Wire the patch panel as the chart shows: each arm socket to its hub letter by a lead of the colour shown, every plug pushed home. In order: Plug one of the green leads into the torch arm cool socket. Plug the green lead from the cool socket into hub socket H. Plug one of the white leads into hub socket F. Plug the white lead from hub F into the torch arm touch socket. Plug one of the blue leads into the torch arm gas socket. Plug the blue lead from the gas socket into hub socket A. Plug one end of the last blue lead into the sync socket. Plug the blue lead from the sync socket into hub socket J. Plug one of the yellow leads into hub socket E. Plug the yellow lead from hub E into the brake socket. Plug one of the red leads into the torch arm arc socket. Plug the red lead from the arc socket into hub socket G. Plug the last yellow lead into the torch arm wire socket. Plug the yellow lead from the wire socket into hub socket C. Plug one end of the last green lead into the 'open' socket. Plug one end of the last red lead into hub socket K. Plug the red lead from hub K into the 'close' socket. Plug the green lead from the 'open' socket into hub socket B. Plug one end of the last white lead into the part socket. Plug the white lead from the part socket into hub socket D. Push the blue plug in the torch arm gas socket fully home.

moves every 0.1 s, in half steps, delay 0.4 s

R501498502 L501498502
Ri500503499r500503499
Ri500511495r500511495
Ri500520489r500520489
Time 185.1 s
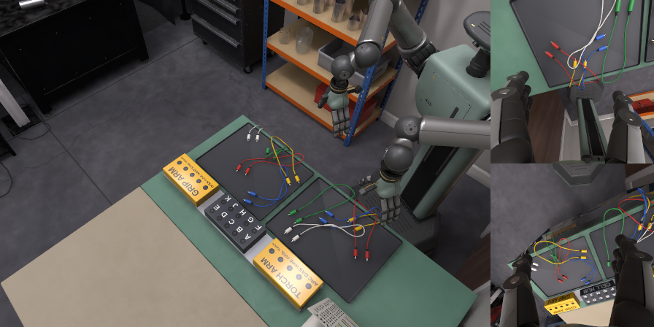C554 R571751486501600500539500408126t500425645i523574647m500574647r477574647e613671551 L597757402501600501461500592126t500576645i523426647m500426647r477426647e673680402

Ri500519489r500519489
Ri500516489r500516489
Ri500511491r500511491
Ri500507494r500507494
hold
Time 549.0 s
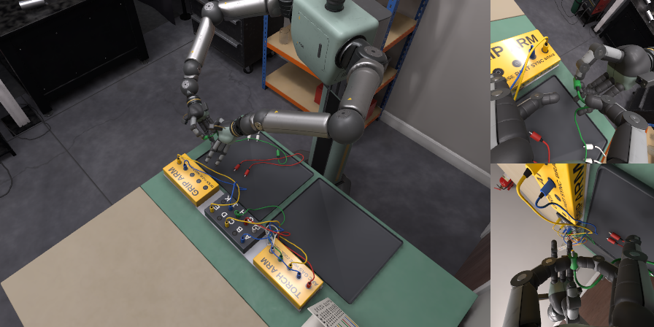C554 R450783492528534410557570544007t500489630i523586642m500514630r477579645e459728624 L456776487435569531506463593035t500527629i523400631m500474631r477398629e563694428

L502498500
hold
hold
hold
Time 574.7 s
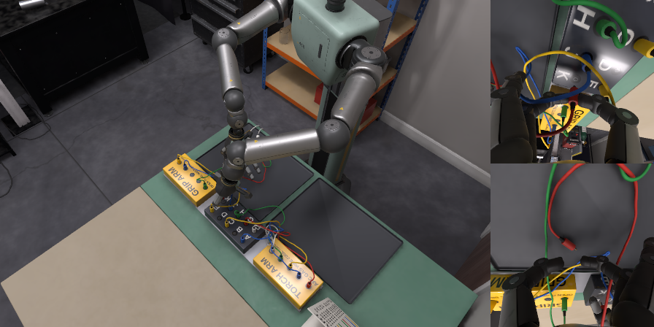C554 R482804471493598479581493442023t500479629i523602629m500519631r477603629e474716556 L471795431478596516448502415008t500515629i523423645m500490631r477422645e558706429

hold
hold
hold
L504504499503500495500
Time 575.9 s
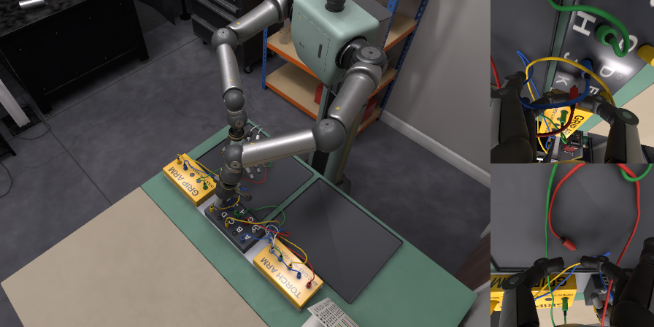C554 R482804472493598479581493442023t500479629i523602629m500519631r477603629e474716557 L471798430482597518448506415008t500515629i523423645m500490631r477422645e555708430

hold
hold
L503510505
L503518505
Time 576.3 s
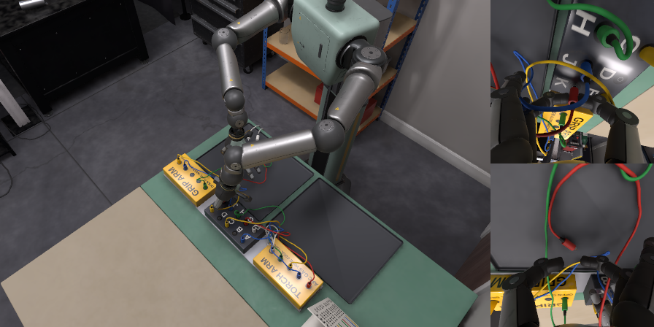C554 R482804472493598479581493442023t500479629i523602629m500519631r477603629e474716557 L471799430481597518448506415008t500515629i523423645m500490631r477422645e555708430

L503522505
L505524505
L505524503
hold
L505506505
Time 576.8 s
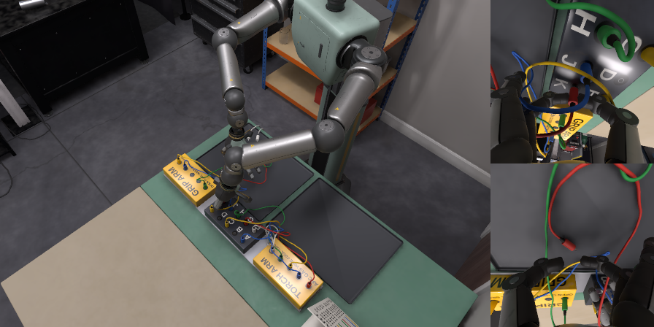C554 R482803472493598479581493442023t500479629i523602629m500519631r477603629e474716557 L471800430481596518448505415008t500515628i523423645m500490631r477422645e555709431

L505498505
L505496505
hold
hold
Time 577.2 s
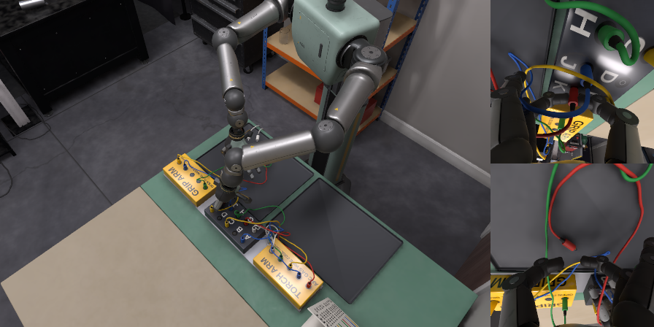C554 R482804472493598479581493442023t500479629i523602629m500519631r477603629e474716557 L471801430481597518448506415008t500515628i523423645m500490631r477422645e555710431

hold
R500476500500482498500 Li500499500
R500460498502462499500 Lt500488492i500493497m500520485r500494497
R499470496502444500500 L503498505t500501498i500485492m500501495r500486492
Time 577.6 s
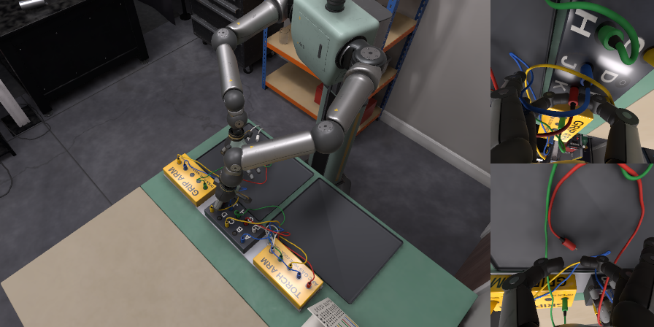C554 R482804472493598479581493442023t500479629i523602629m500519631r477603629e474716557 L471801430482597518448506415008t500515629i523423645m500490631r477422645e555709431

R499492494502432500500 Lt500511501i500478485m500486499r500481489
R498506493500436500500 Lt500513502i500482487m500483500r500485490
R498512493498446500500 Lt500513502m500484501r500486489
R499520498498462500500e511500488 L501492502t500510501m500493501r500489490
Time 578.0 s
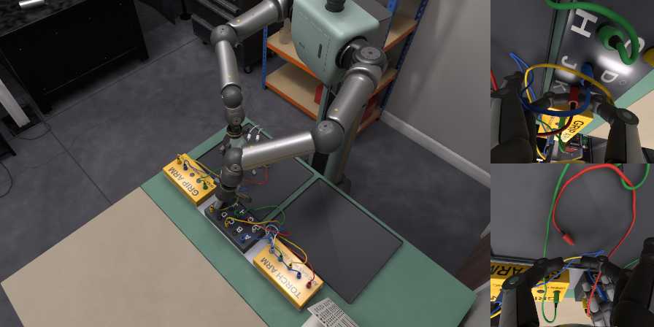C554 R481798470499598479593494465023t500479629i523602629m500519631r477603629e474711557 L471801430482597518448506415008t500516629i523416642m500490631r477416642e555709431

R500524502498478500500 L501484502t500507500r500491491
R500514502 L501464502t500504499r500494494
R501504502 L501442502t500502499m500501500r500497497
L504410501t500500499r500498498e502450500
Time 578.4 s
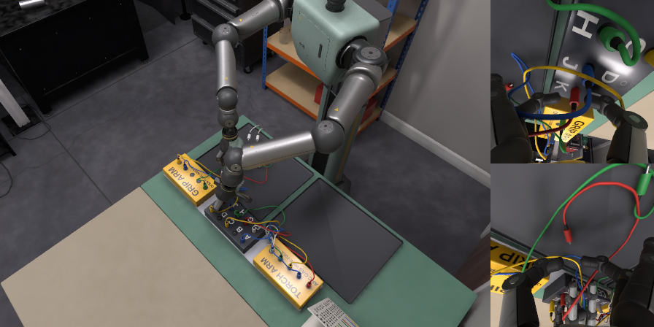C554 R481801469508598480600493505023t500479629i523602629m500519631r477603629e475710554 L471800430482597518448506415038t500529630i523398630m500474630r477398629e555709431

R503498505 L508398500t500498500r500499500
L506430501t500496500r500500501
L503476505r500502502
Lr500503503
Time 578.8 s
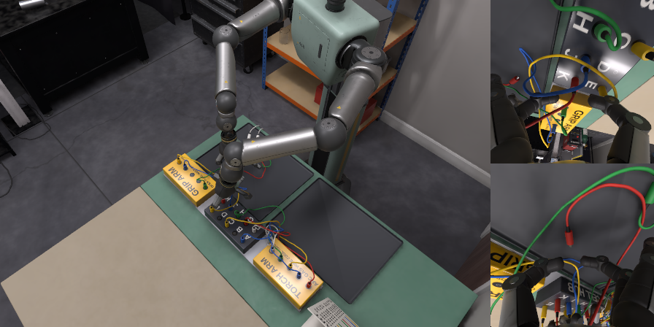C554 R481804468509598480599493509023t500479629i523602629m500519631r477603629e476711554 L472788430481597518448506415041t500532629i523398630m500474631r477394625e557702430

hold
Lt500499500r500501501
Lr500501501
hold
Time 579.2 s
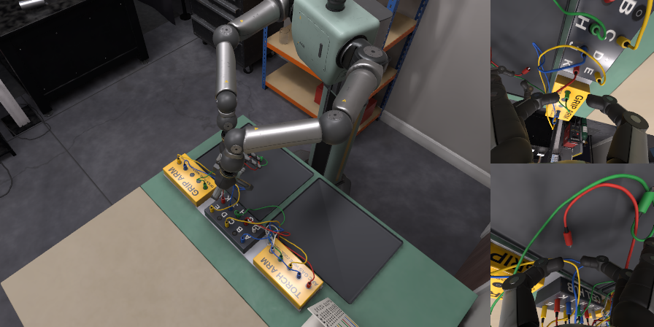C554 R481804469509598480599493508023t500479629i523602629m500519631r477603629e476711554 L472780430482597518448506415037t500529629i523398630m500474631r477396627e558698429

R503496505 L503496505
hold
hold
hold
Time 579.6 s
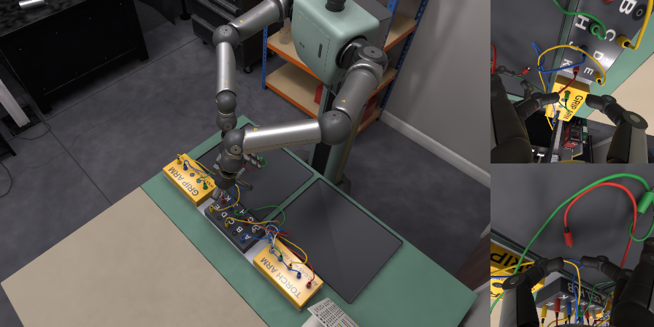C554 R481804469509598480599493508023t500479629i523602629m500519631r477603629e476711554 L472780430482597518448506415036t500528629i523398630m500474631r477397629e558698429

L504492493494500501500
L505484481487500503500
L505478472482500506500
L505476470480500507500
L505476470480500506500
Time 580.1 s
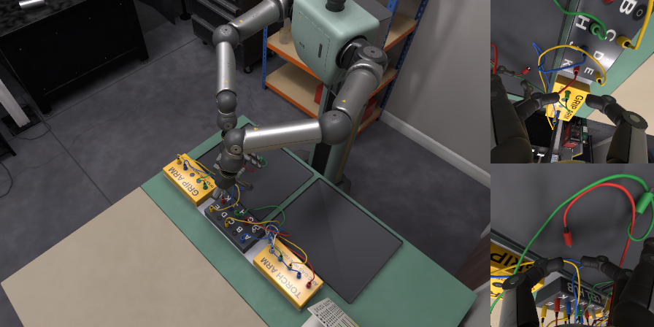C554 R481803469509598480599493508023t500479629i523602629m500519631r477603629e475710554 L472780429482597518448506415036t500528629i523398630m500474631r477397629e558697429

L506480475483500504500
L504486484486500505500
L502490490491500504500
L503494497494500501500
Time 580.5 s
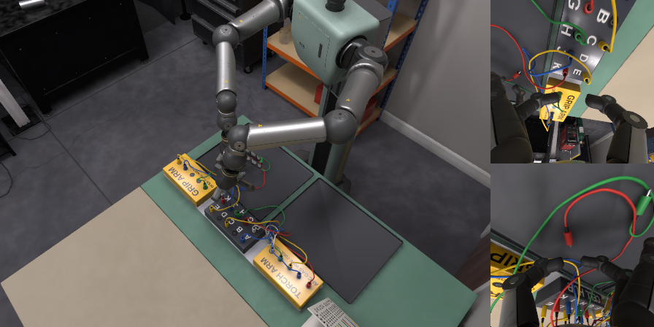C554 R481803469509598480599493508023t500479629i523602629m500519631r477603629e475710554 L473775422478597505448492415036t500528629i523398630m500474631r477397629e562695428

hold
hold
hold
R501516504500494500500
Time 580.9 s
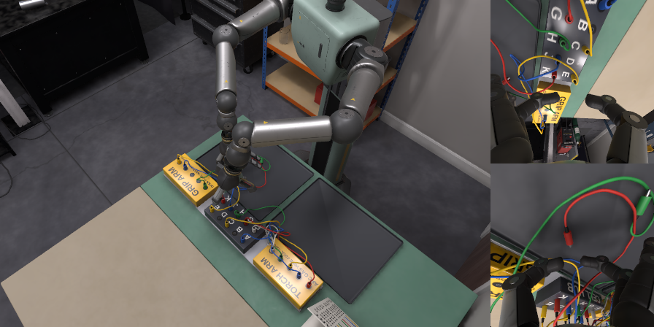C554 R481803469509598480599493508023t500479629i523602629m500519631r477603629e476710554 L473773418475597496448483416036t500528629i523398630m500474631r477397629e565693427

R501536502500488500500
R503548503500488500500
R501548502500492500500
R501540504
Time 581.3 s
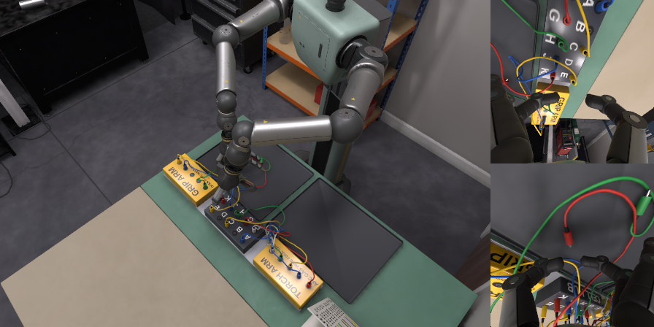C554 R481804469509598480599493509023t500479629i523602629m500519631r477603629e476711554 L473773418475597495448483416036t500528629i523398630m500474631r477397629e564693427

R501526504
R501512504
hold
R503506505
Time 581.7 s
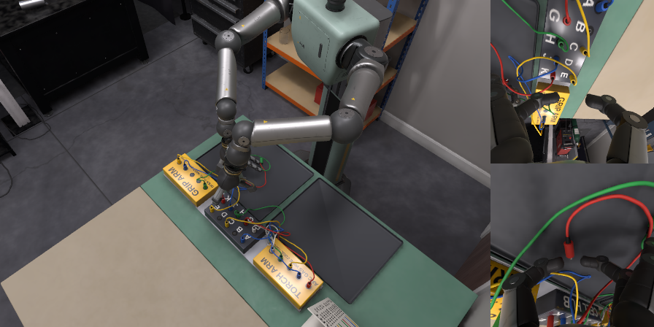C554 R481814469510598482598493516023t500479629i523602629m500519631r477603629e478717552 L474773418475597495448483416036t500528629i523398630m500474631r477397629e564693427

hold
Rt500500502m500498500
Rt500503502m500495500
Rm500495500
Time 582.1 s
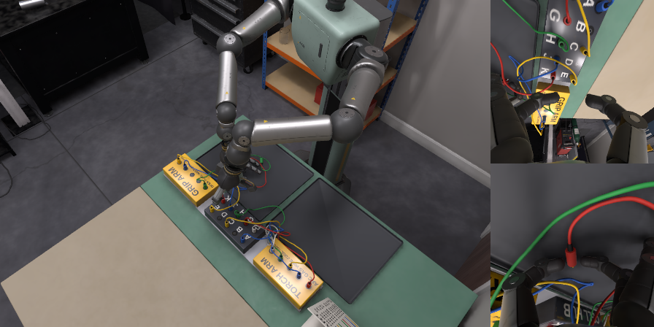C554 R481816469510598481598493516021t500480627i523602629m500519631r477603629e479718552 L474773418475597495448483416036t500528629i523398630m500474631r477397629e564693427

Rt500503501m500495500
Rt500502501m500495500
Rt500502501m500495500
Rt500498501m500499500
Rt500504498i500497502m500490494r500497502
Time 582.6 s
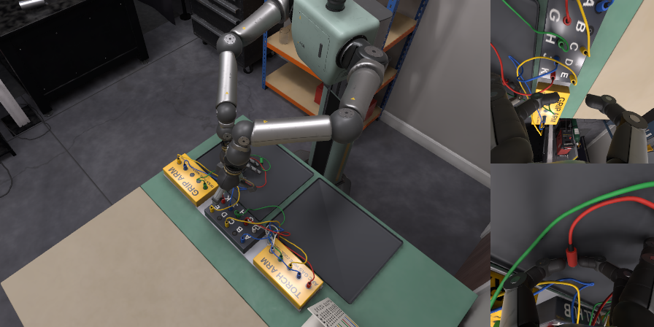C554 R481816469510598481598493516014t500483628i523602629m500515631r477603629e479718552 L473773418475597495448483416036t500528629i523398630m500474631r477397629e564693427

Rt500511494i500494505m500480486r500495505
Rt500516491i500494505m500475480r500494505
Ri500494505m500477482r500494505
Rt500517492i500494505m500476483r500494505
